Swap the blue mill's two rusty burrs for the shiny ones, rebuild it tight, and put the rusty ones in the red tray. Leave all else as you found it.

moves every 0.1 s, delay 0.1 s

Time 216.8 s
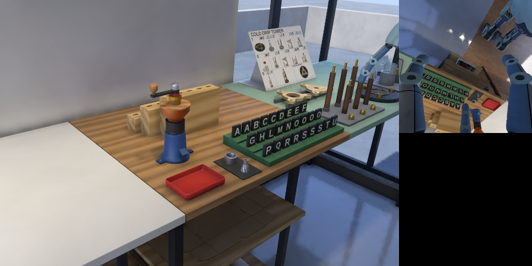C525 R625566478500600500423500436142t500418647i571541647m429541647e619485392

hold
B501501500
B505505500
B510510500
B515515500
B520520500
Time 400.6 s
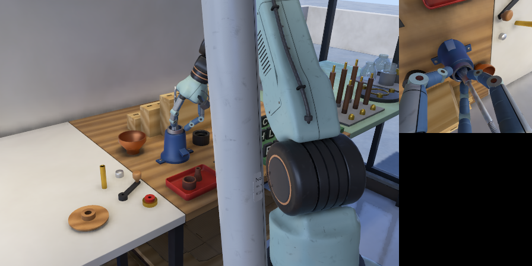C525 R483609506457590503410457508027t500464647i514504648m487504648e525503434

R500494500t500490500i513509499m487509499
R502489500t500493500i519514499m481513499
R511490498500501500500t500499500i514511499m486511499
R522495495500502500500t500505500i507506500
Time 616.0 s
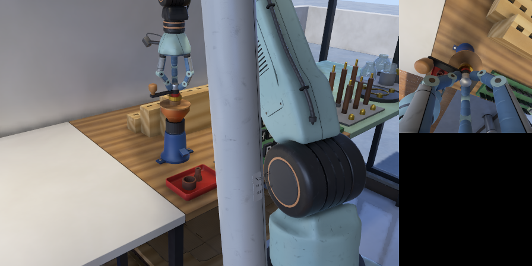C525 R482581506500600500592500540018t500483646i515509646m485509646e518501428

R500499500500561499500
R500499500501561500500
R500499500501560500500
R500499500500556500500
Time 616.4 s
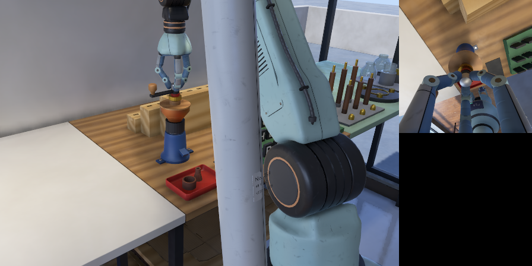C525 R482581506500600500588500453018t500483646i515508646m485509646e518501428

R500499500500535500500
R500499500500512500500
hold
hold
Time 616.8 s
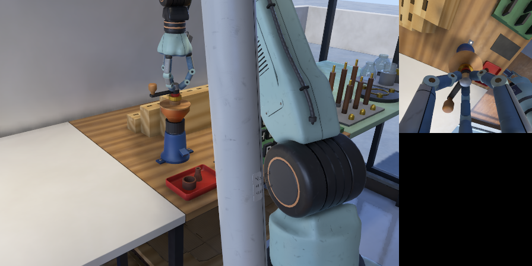C525 R482581506500600500561500420018t500483646i515508646m485509646e518501428

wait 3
R500498500
hold
hold
R500498500500499500500t500508496i491493495m509493495
R500498500500495500500t500503499i497498499m503497499
R500498500500476500500t500499500i501501500m499501500
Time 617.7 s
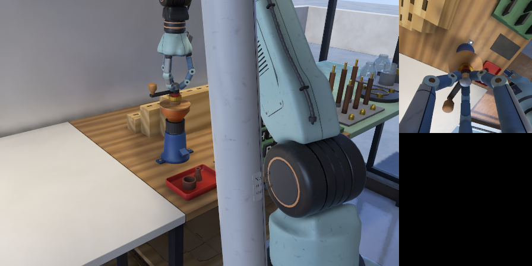C525 R482581506500600500562500422018t500483646i515509646m485509646e518501428

R500498500500455500500t500497500i503501500m497502500
R500499500500444500500t500496499i504502499m497503499
R500500500500441500500t500497500
R500501500500440500500t500497500i502501500
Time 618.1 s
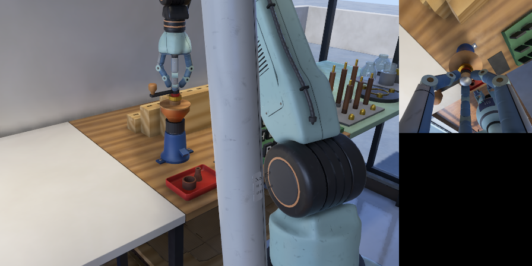C525 R482580506500600500597500476026t500479646i518511646m482511646e518501428

R500501500500440500500m499500501
R500500500499441500500m499500501
R500500500499441500500t500499500
R500500500500441500500
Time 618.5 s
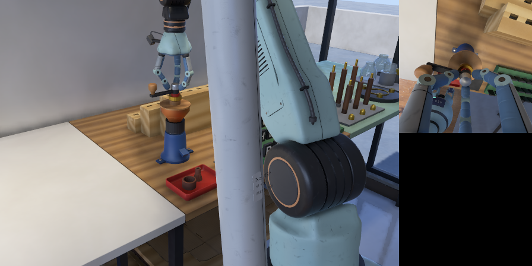C525 R481580506500600500580500560030t500477646i520511646m480511647e518501428

R500500500500440500500
R500500499500441500500
R500500500500441500500
R500500500500441500500
